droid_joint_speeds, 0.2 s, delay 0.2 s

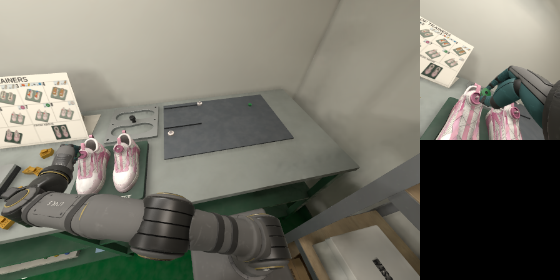R joints -81 44 -14 64 -72 64 122, 410 514 974, 63 21 -74, 77 -25 59, 7, tips 13 25 104, 13 52 105, 6 37 56. Torso joints 419. Base. Head -12 48. Camera 16 144 1390, 65 -14 -74, -21 -98 0

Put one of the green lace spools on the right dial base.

[0.05, 0.07, -0.02, -0.01, -0.02, -0.07, 0.06, 1.00, 0.000, 0.000, 0.000, 0.000, 0.000, 0.000, 0.000, 0.000, 0.000, 0.000, 0.000, 0.000, 0.00, 0.00, 0.00]
